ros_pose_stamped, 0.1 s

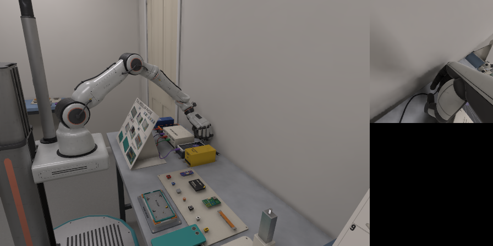R 771 57 22, 6 -4 -100, 45 -89 6, 3, tips 24 49 154, 25 84 157, 9 62 105, -14 57 94, -30 55 85. Base. Camera 96 -1029 590, 42 84 -33, 90 -44 4
pose: {position: {x: 0.7706, y: 0.0574, z: 0.0225}, orientation: {x: 0.971, y: 0.235, z: 0.024, w: 0.026}}
gripper: {position: 0.0026}
thumb: {thumb_x: 0.0242, thumb_y: 0.0491, thumb_z: 0.1543}
index: {index_x: 0.0253, index_y: 0.0844, index_z: 0.1567}
middle: {middle_x: 0.0091, middle_y: 0.0617, middle_z: 0.1052}
ring: {ring_x: -0.0139, ring_y: 0.0572, ring_z: 0.0942}
little: {little_x: -0.0303, little_y: 0.0555, little_z: 0.0846}
base: {forward: 0.0000, left: 0.0000, turn_left: 0.000}

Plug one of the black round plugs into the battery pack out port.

pose: {position: {x: 0.7704, y: 0.0581, z: 0.0084}, orientation: {x: 0.971, y: 0.235, z: 0.023, w: 0.022}}
thumb: {thumb_x: 0.0246, thumb_y: 0.0492, thumb_z: 0.1541}
index: {index_x: 0.0249, index_y: 0.0847, index_z: 0.1568}
middle: {middle_x: 0.0085, middle_y: 0.0617, middle_z: 0.1052}
ring: {ring_x: -0.0140, ring_y: 0.0572, ring_z: 0.0943}
little: {little_x: -0.0296, little_y: 0.0551, little_z: 0.0843}
base: {forward: -0.0001, left: 0.0000, turn_left: 0.000}
